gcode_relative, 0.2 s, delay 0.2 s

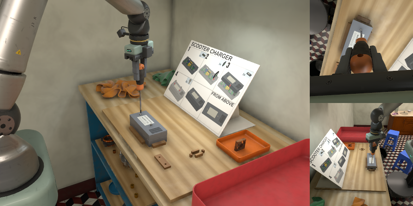R 506 215 1033, 0 0 -100, 88 47 0, 32. Camera 119 -633 1391, 42 79 -45, 88 -47 1

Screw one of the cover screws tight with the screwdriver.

G91 G1 X0.0 Y0.0 Z0.0 A0.0 B-0.1 C23.5 S21.8
